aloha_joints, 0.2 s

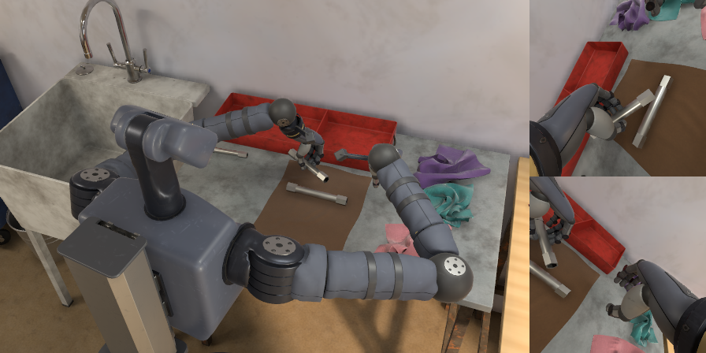R joints 70 63 -66 113 58 -60 38, 579 -250 132, 16 5 -99, 95 25 17, 45, tips 15 17 124, 21 77 126, 4 77 125, -13 77 121, -28 79 110. L joints 71 10 -66 80 52 -84 35, 589 -41 78, -16 8 -98, -88 45 18, 17, tips 15 -32 123, 21 -64 125, 4 -64 125, -13 -64 122, -27 -63 110. Torso joints 608. Base. Camera -472 -558 1141, 62 39 -68, 48 -87 -6
[1.245, 0.177, -1.155, 1.405, 0.913, -1.461, 0.610, 0.18, 0.015, -0.032, 0.123, 0.021, -0.064, 0.125, 0.004, -0.064, 0.125, -0.013, -0.064, 0.122, -0.027, -0.063, 0.110, 1.227, 1.102, -1.154, 1.966, 1.004, -1.047, 0.659, 0.47, 0.015, 0.017, 0.124, 0.021, 0.077, 0.126, 0.004, 0.077, 0.125, -0.013, 0.077, 0.121, -0.028, 0.079, 0.110, 0.608, 0.000, 0.000, 0.000]

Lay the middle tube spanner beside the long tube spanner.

[1.252, 0.122, -1.164, 1.350, 0.870, -1.506, 0.726, 0.02, 0.015, -0.049, 0.117, 0.021, -0.053, 0.121, 0.004, -0.059, 0.123, -0.012, -0.061, 0.121, -0.027, -0.063, 0.110, 1.226, 1.102, -1.154, 1.966, 1.004, -1.046, 0.659, 0.47, 0.015, 0.017, 0.124, 0.021, 0.076, 0.125, 0.004, 0.077, 0.125, -0.013, 0.077, 0.121, -0.028, 0.079, 0.109, 0.608, 0.000, 0.000, 0.000]
